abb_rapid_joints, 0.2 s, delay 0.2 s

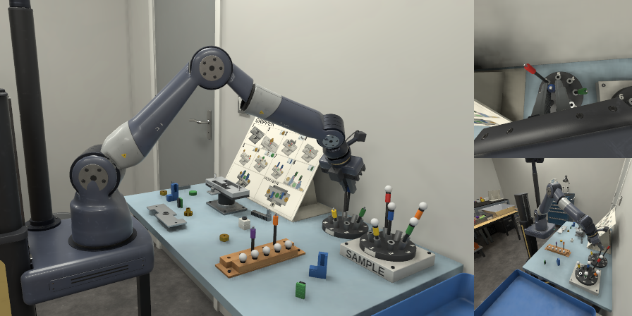R joints 26 52 60 34 44 121, 704 -213 130, 58 15 -80, 24 -97 -2, 12. Torso joints 508. Base. Camera -155 -959 480, 52 82 -24, 85 -53 2
MoveAbsJ [25.7,51.9,59.6,33.7,44.2,121.5], vmax, fine, tool0;
g_MoveTo 11.6;
Set_torso [507.6];
Set_base [0.0,0.0,0.0];

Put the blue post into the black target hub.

MoveAbsJ [25.7,52.4,60.5,34.7,42.8,120.0], vmax, fine, tool0;
g_MoveTo 0.0;
Set_base [0.1,0.1,0.0];
